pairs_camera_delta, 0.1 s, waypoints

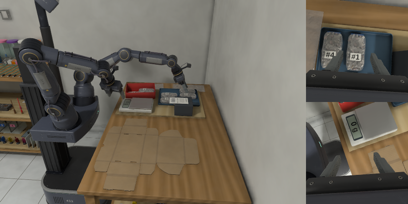R -212 -37 1268, 16 56 81, 94 16 -29, 80. L 231 -92 1525, 48 79 40, -7 48 -87, 66. Base. Camera 741, 0 -88 -48

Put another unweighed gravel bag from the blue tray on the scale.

R: position x=+0 y=+0 z=+0 rotation rx=-0.1 ry=+0.8 rz=+0.4 | L: position x=+6 y=-1 z=+0 rotation rx=+0.0 ry=+0.1 rz=-0.5 | base forward=+0 left=+0 turn_left=+0.0
